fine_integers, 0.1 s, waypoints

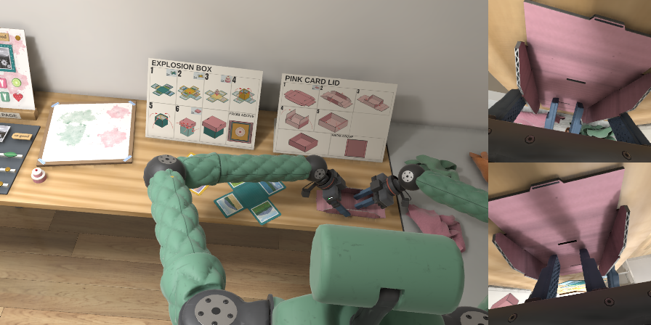R 743 -217 18, 2 66 -75, -100 4 0, 29. L 742 -172 16, -3 -67 -74, 100 -5 0, 100. Base. Camera -249 225 1314, 66 -2 -75, 4 -100 6
74268,-21712,1790,-17626,18252,6698,2940,74185,-17219,1599,18400,17575,-7080,9982,0,0,0

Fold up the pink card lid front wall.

74193,-21805,2409,-17765,18321,6579,3026,74232,-17149,1470,18434,17635,-7012,9596,-64,-42,-7
